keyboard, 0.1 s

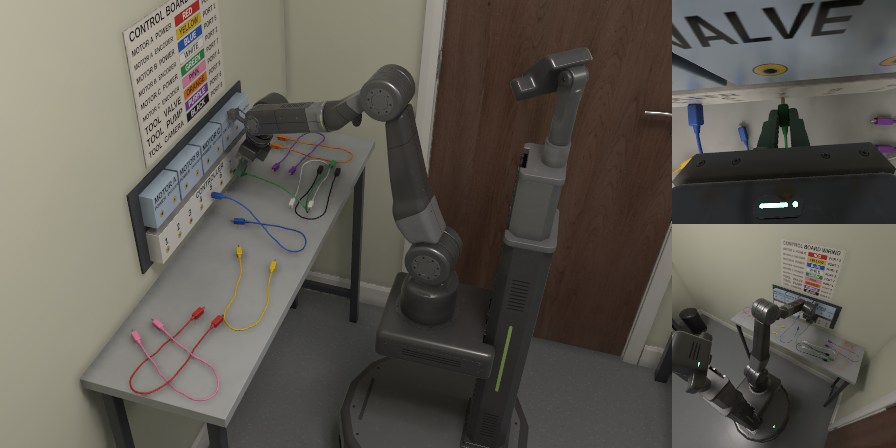R -247 1067 1650, -43 89 13, 30 0 96, 13. Base. Camera 1177, 1 60 80, 100 -1 0

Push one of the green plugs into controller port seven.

> a3 w1 x13
